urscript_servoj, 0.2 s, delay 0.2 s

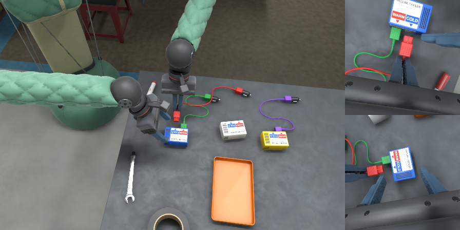R joints 90 18 -97 80 -94 53 10, 937 135 71, 30 41 -86, 81 -59 0, 75. L joints 90 47 -98 97 83 -64 17, 876 218 49, 27 -19 -94, -58 -82 0, 5. Torso joints 576. Camera 1314 -66 831, -46 28 -85, 51 86 0
servoj([1.5739, 0.3078, -1.6988, 1.3905, -1.6454, 0.9179, 0.1732]) # right
rq_move(82) # right
servoj([1.5745, 0.8214, -1.7063, 1.7013, 1.4502, -1.1126, 0.2943]) # left
rq_move(243) # left
set_torso([0.576])

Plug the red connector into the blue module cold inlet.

servoj([1.5544, 0.3020, -1.7066, 1.3801, -1.6595, 0.9012, 0.1723]) # right
servoj([1.5554, 0.8188, -1.7120, 1.6956, 1.4351, -1.0946, 0.2947]) # left
rq_move(255) # left
set_torso([0.585])
